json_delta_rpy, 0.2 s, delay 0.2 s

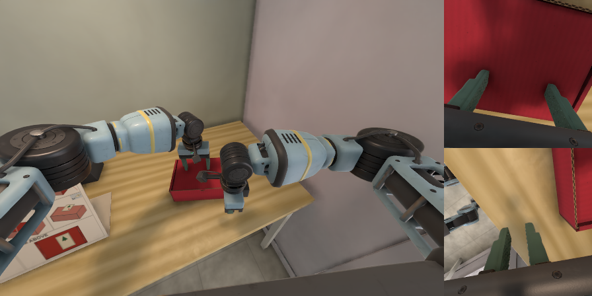R 387 -56 112, -1 3 -100, 100 -5 -1, 22. L 578 55 94, 0 0 -100, 5 100 0, 80. Base. Camera 166 -8 574, 73 -7 -68, -10 -100 0

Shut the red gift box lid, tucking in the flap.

{"right": {"position": {"x": 26.0, "y": 17.5, "z": 11.2}, "rotation": {"roll": 3.8, "pitch": 5.7, "yaw": -9.9}}, "left": {"position": {"x": 0.2, "y": 0.8, "z": 23.3}, "rotation": {"roll": 0.2, "pitch": 0.0, "yaw": 0.2}}}
